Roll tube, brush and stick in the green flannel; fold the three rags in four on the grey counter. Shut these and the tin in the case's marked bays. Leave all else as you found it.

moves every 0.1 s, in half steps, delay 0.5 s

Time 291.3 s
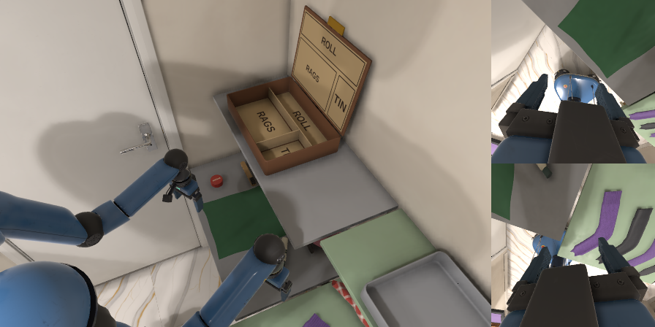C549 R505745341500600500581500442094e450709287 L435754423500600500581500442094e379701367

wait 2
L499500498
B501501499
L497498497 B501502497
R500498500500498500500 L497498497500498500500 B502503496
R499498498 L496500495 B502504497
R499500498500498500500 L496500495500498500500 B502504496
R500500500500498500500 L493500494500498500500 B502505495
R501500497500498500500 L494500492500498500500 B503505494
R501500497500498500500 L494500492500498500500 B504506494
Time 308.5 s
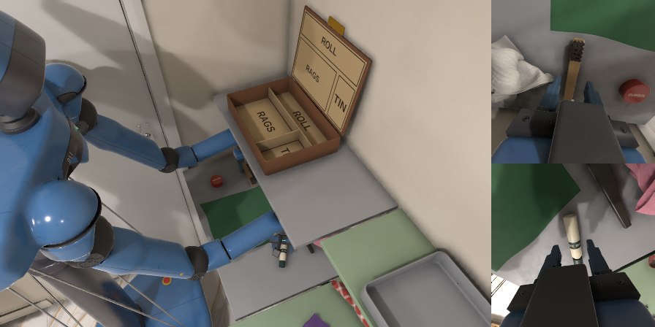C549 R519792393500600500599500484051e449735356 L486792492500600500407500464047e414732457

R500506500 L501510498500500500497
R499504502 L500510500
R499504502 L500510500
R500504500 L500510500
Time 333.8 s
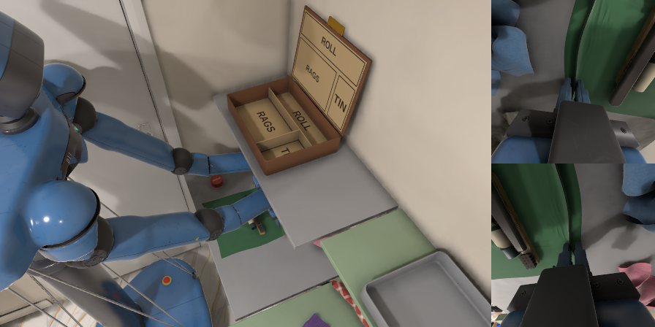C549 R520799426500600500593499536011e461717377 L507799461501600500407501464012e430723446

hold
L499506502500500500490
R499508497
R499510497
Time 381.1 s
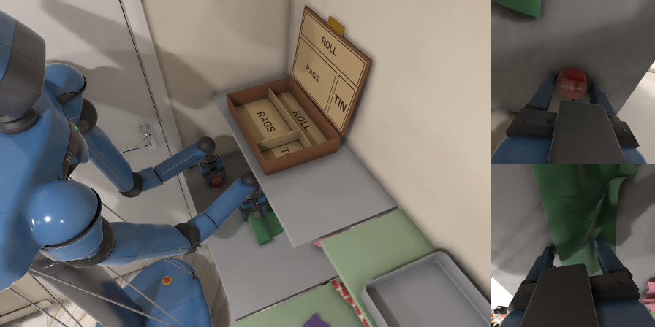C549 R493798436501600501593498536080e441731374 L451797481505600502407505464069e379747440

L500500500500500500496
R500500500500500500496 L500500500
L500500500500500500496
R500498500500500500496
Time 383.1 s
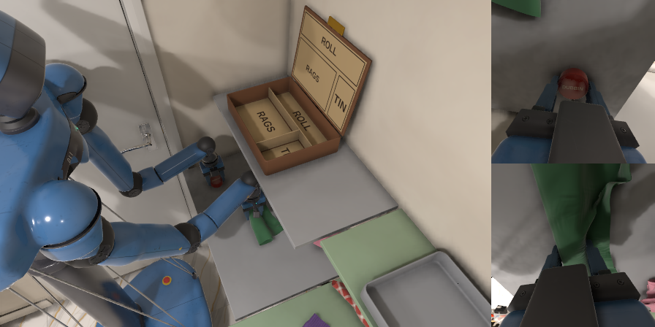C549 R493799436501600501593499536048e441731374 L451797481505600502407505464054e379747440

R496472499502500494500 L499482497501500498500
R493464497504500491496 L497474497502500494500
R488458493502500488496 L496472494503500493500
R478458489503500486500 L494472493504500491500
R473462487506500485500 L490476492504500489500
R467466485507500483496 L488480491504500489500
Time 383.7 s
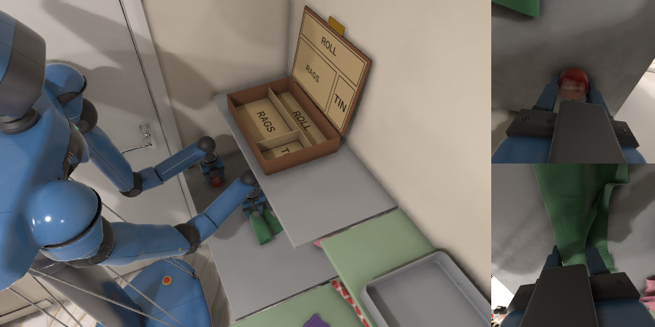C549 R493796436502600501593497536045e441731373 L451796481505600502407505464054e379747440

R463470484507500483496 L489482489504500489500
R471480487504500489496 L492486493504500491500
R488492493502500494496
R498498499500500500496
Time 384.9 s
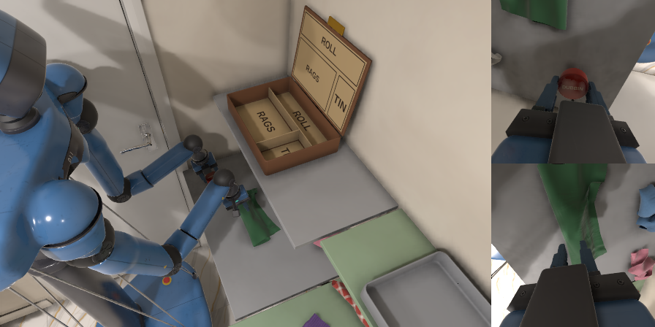C549 R483782431522597508591476535025e426741361 L448787478518598507409520465054e370747435

R500498500500500500496
R498498499500500500496
R500500500500500500497
R500500500500500500497
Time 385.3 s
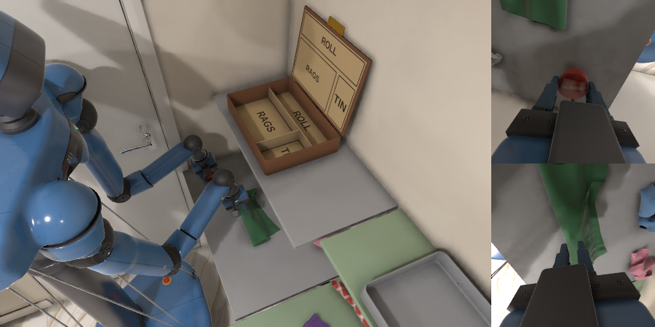C549 R483782431522597508591477535017e426741361 L448787478518598507409520465054e370747435

hold
R500500500500500500497
hold
L500498500
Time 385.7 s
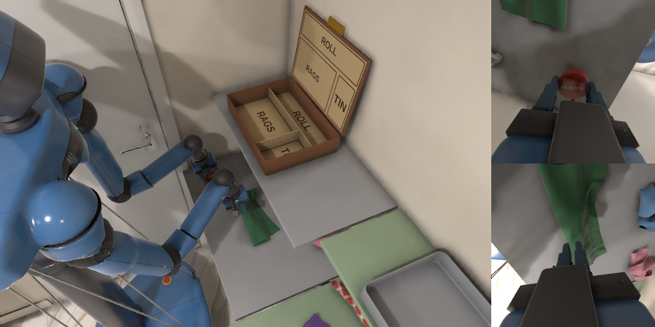C549 R482782431522597508591477535010e426741361 L448787478518598507409520465054e370747435

L500494500
Re499492497 L500490500e500490500
Re497486497 L500486500e498484499
Re498482495 L498482499e498480499
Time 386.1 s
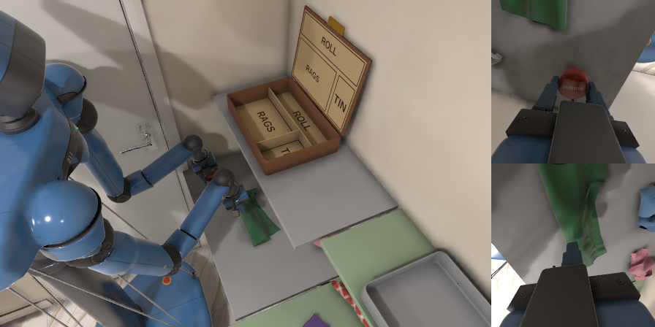C549 R483782431522597508591477535000e426741361 L448787478518598507409520465054e370747435

R499502497e498480495 L498478499e498478499
Re498474495 L500472500e500472500
Re497470497 L500468500e500468500
Re497468497 L500466500e500466500
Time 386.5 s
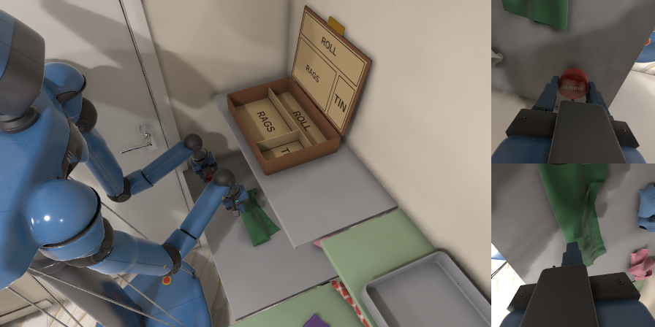C549 R483782431522597508591477535000e426741361 L448786478518598507409520465054e370747435

Re497464497 L500464500e500464500
Re499462497 L500462500e500460500
R500500500e498460499 L500458500e500460500
Re500460500 L500456500e500460500
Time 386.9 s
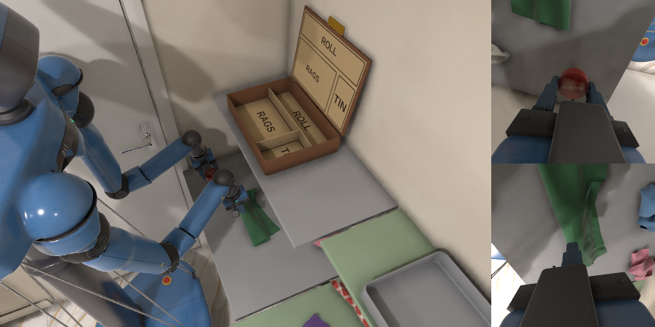C549 R483782431522597508591477535000e426736360 L448780478518598507409520465054e370742435

Re500460500 L500456500e500460500
Re500460500 L500456500e500460500
Re501458503 L500456500e500460500
Re501458503 L500458500e500460500
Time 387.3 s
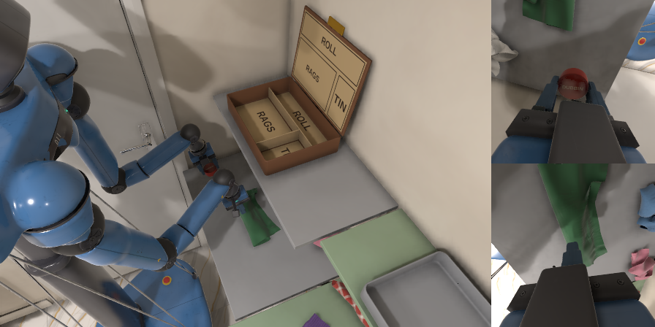C549 R483783431522597508591477535000e425728360 L448772478518598507409520465054e370733435

Re503458503 L501458498e500460500
Re502458505 L501460498e500460500
Re504458506 L498462499e498460499
R500498500e505456508 L498466499e498460499
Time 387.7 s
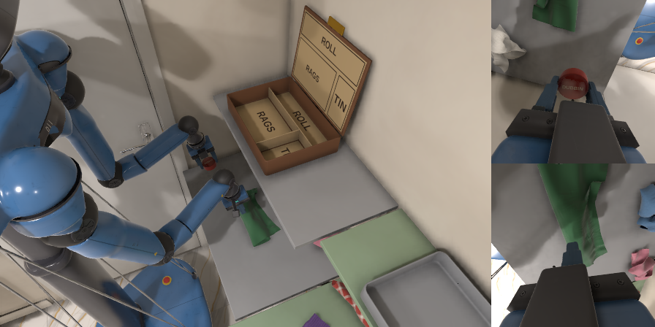C549 R483783431522597508591477535000e425719360 L448762478518598507409520465054e370725435

Re505458508 L500470500e498462499
Re503466508 L500472500e500470500
R498498499e504474506 L500476500e500476500
Re502480505 L500480500e500482500
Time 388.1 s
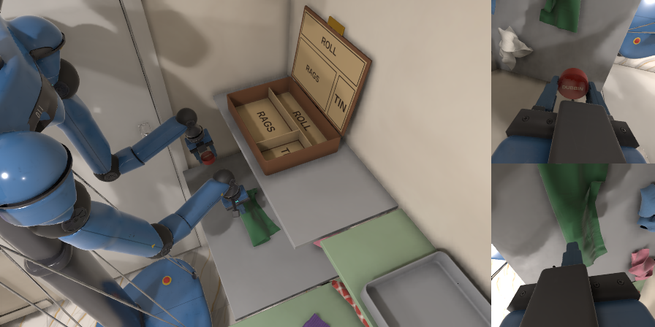C549 R483783431522597508591477535000e426710361 L448753478518598507409520465054e370716435

L500486500e500486500
R500498500 L498490499e500492500
hold
hold
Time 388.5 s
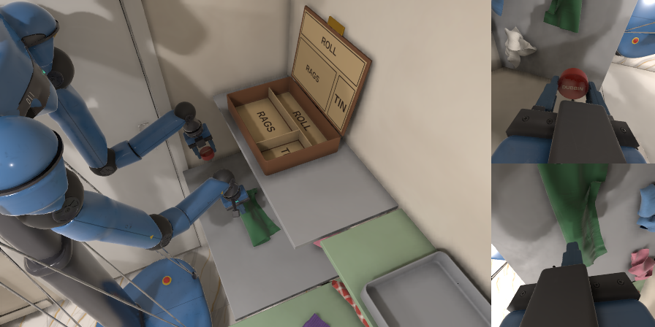C549 R483783431522597508591477535000e427701363 L448747478518598507409520465054e370708435

R500498500500500500507 L503476497503500493500
R501498498500500500512 L509452493506500485500
R501498496 L515432489508500479500
R501500492501500498520 L521420485510500474500
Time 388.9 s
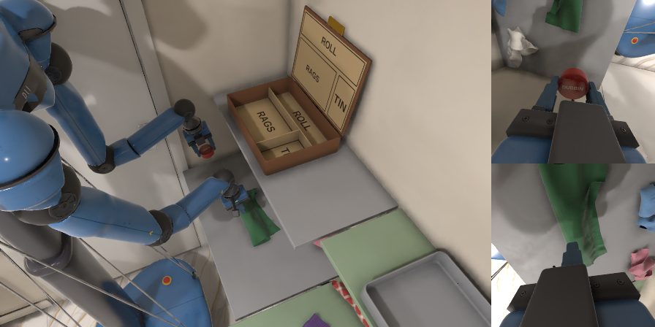C549 R483782431522597508591477535000e428697364 L448744478518598507409520465054e370705435

R503500493 L525414480512500470500
R504498491500500500517 L526414478510500469500
R504498491 L529418475509500471500
R504500489500500500509 L532420474511500472500
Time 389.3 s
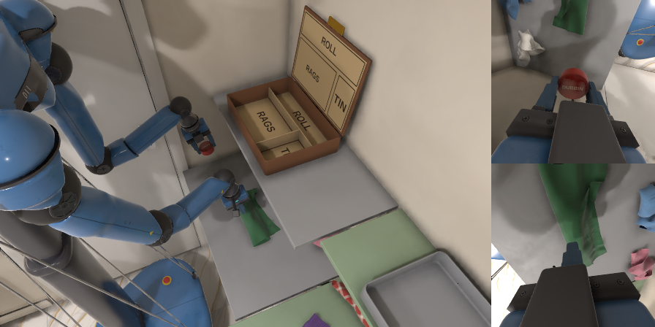C549 R483782431522597508591477535000e428697364 L450738477525596510410527465054e368705434

R505500487 L532422472510500474500
R506500485500500500510 L534422468509502478500
R508500484 L538420463507502481500
R510500480500500500511 L542420458506500485500
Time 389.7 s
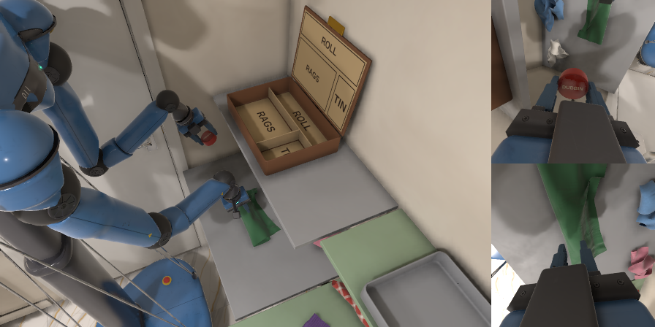C549 R483782429522597508591476535027e428698362 L455719473546587518419549468054e364704432

R511500476 L545422455506500485500
R512502475499500502510 L550426453504500484500
R511502476 L553436452504500484500
R511500478499500502506 L555450453505500487500
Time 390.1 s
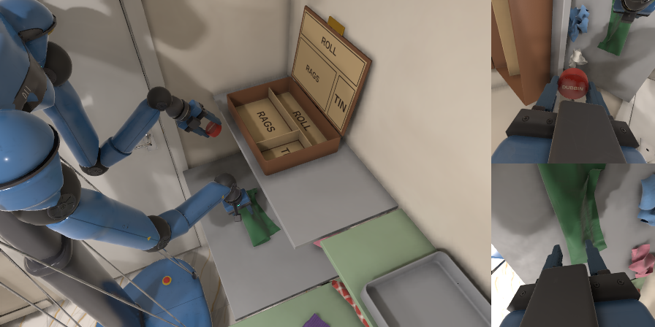C549 R485783426522597508591476535046e427698360 L462702466561576524429565473054e364704433

R510500480 L558466456501500496500
R509500482500500500505 L562478457496500509500
R509502482 L572486457493500519500
R511502483499500502505 L582488459491502524500
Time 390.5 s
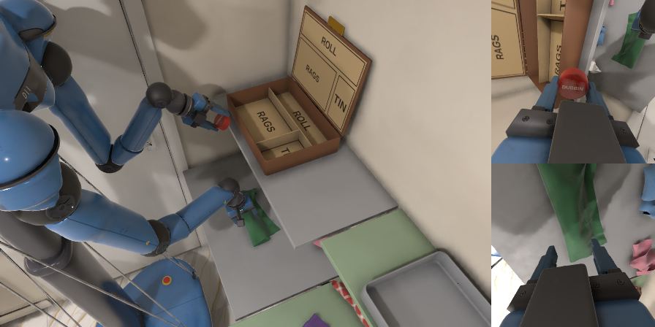C549 R487783421522597508591477535067e427699358 L473685456569567527437574475054e376704435

R510502485 L585492462490502526500
R510502487499500502504 L584494466490500526500
R506504490 L574496471491500524500
R505502493 L563502475489500524500
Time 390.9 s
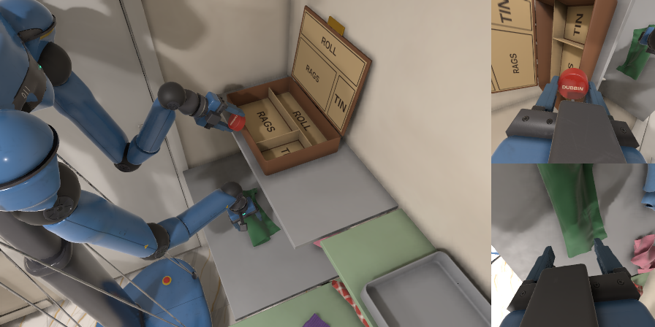C549 R489783417521597508591477535079e427700355 L486678446568568527437573475054e393701433

R503502497499500502500 L551516479488500525500
R503502497 L543530482489502528500
L536542486490500526500
R501502498499500502503 L528544489490500520500
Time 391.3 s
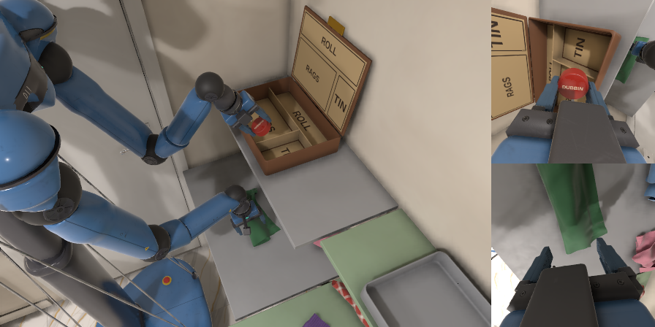C549 R492784413519598508591479535088e427700354 L505677438553582521423557470054e418690430

R501502498 L518536492492500514500
L508526495496500511500
R500500500 L503514499498500506500
hold
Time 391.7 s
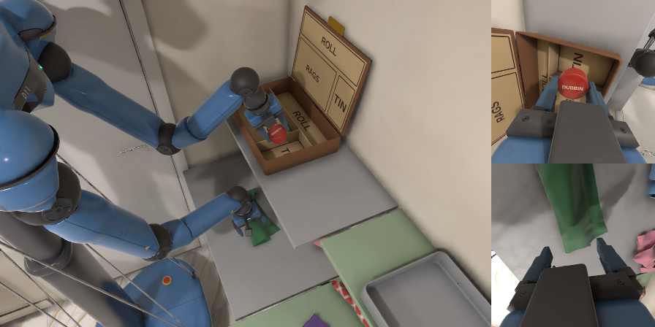C549 R492784413519598507591480535088e429700355 L516682433535593514413537467054e432678430

hold
L498498499
hold
hold
